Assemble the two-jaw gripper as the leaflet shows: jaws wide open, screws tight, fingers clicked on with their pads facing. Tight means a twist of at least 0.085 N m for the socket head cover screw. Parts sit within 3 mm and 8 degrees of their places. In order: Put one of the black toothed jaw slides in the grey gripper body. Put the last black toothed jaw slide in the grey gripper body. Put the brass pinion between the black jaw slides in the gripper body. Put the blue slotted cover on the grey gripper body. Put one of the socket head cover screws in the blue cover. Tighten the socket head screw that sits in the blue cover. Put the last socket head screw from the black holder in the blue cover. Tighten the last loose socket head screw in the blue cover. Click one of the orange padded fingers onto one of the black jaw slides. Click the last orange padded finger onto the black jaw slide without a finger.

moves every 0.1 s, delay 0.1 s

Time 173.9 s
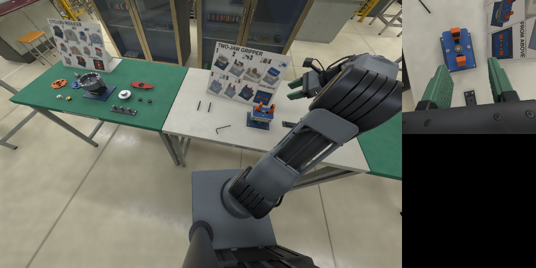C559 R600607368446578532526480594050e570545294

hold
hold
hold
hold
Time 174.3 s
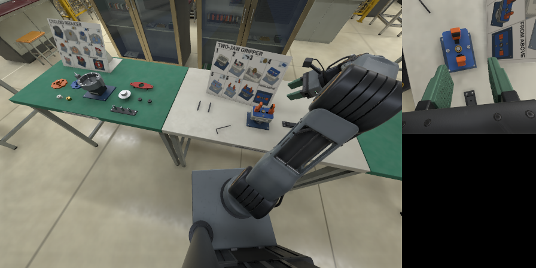C559 R600607368446578532526480594050e570545294

done
